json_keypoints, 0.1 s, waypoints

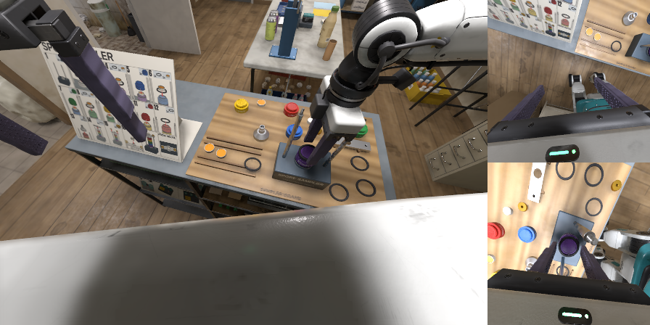R 363 -210 128, 0 0 -100, -98 19 0, 61. L 301 197 307, 0 0 -100, 7 -100 0, 128. Base. Head -6 60. Camera 136 -7 487, 49 -5 -87, -10 -99 0
{"right": {"points": [363.3, -209.6, 248.3, 402.8, -217.6, 128.2, 323.2, -202.6, 128.4]}, "left": {"points": [301.3, 196.8, 427.3, 306.2, 123.5, 306.9, 296.3, 271.2, 307.6]}, "base": [0.0, 0.0, 0.000], "head": [-0.101, 1.051]}

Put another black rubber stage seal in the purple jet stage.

{"right": {"points": [363.0, -209.6, 248.7, 397.3, -216.6, 128.8, 328.5, -203.6, 128.7]}, "left": {"points": [301.2, 196.9, 427.8, 306.1, 123.6, 307.5, 296.3, 271.2, 308.1]}, "base": [-0.8, 0.1, 0.000], "head": [-0.098, 1.044]}
